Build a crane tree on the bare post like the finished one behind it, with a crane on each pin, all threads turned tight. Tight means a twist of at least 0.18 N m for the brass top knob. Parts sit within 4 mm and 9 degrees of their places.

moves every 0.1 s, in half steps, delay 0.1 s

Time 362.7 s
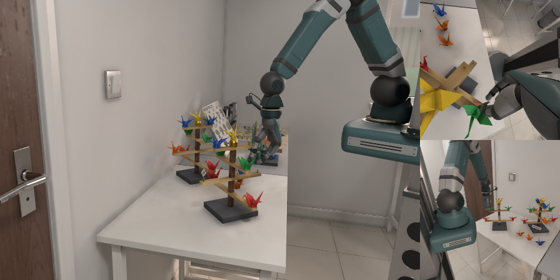C513 R536574494445581478575559529006t515532625i515562626m506544574e601447505

R527486560500498500500
R529518591500494500500
R526544613500494500500
R520556619500494500500
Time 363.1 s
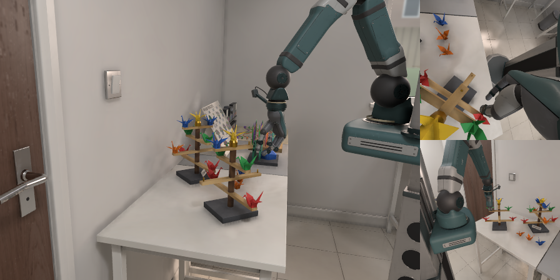C513 R542571506445581477574559531006t515532625i515562626m506544574e606443511

R512560618500494500500
R504560618500496500500
R498560618500496502500
R493562619500494502500
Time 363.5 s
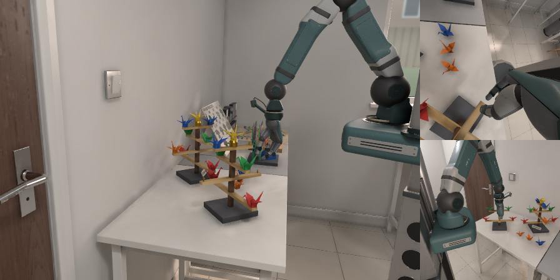C513 R545583531447581474573559534006t515532625i515562626m506544574e598448523

R489562619500492502500
R485562618500490502500
R483564611500488502500
R481566600500488502500
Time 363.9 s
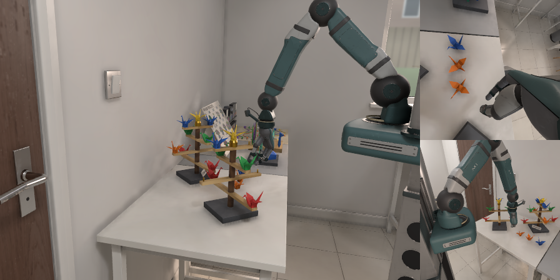C513 R543595555448580471571560538006t515532625i515562626m506544574e590458539

R483562576502488502500
R484554544502492502500
R488538518
R492518506500498500500
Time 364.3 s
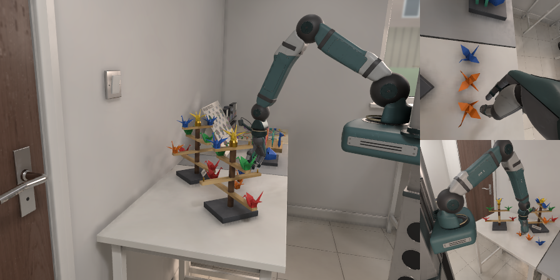C513 R540608571450580467567560544006t515532625i515562626m506544574e584471551

hold
hold
hold
R498508498
